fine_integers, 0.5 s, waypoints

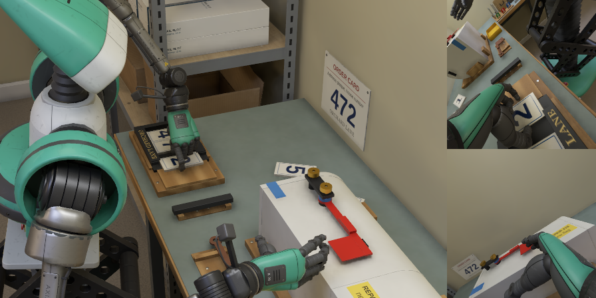R 434 -254 251, 33 90 -28, 94 -32 10, 96, tips 15 -12 123, 21 106 124, 4 106 125, -13 107 122, -28 104 102. L 275 362 41, -3 13 -99, -16 98 13, 39, tips 16 -12 115, 15 -87 117, 6 -45 63, -10 -43 56, -22 -41 51. Base. Camera 154 -1290 1157, 12 83 -55, 99 -15 -1
43448,-25447,25112,-16633,-12895,-13431,9600,1494,-1202,12307,2111,10563,12425,394,10632,12533,-1255,10667,12163,-2813,10436,10223,27486,36184,4065,2547,-31013,-2040,3940,1619,-1196,11527,1520,-8723,11683,625,-4547,6263,-1016,-4266,5597,-2234,-4130,5108,0,0,0

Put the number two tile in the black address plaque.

43438,-25449,25111,-16629,-12896,-13431,9600,1492,-1200,12307,2112,10562,12425,393,10631,12533,-1256,10666,12164,-2814,10435,10224,26318,41365,4287,2582,-30886,-3022,3993,1602,-993,11628,1516,-8432,11771,626,-4419,7172,-1004,-4077,6451,-2083,-3910,5855,5,-5,0
